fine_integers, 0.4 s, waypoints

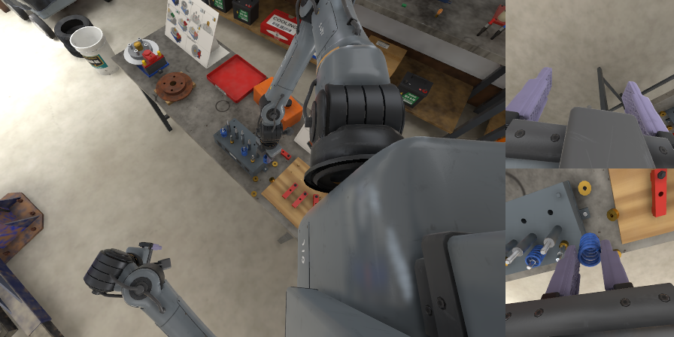R 140 -453 183, 0 0 -100, -69 72 0, 30. L 463 -8 302, 0 0 -100, 0 -100 0, 94. Base. Head -85 68. Camera 165 -57 1019, 3 -37 -93, -100 -9 0
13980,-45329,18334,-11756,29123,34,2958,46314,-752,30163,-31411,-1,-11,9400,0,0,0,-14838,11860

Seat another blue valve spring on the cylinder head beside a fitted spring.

20093,-47615,18571,-13196,28559,54,0,46306,-753,30165,-31415,-1,1,9400,1,-1,0,-14834,11860
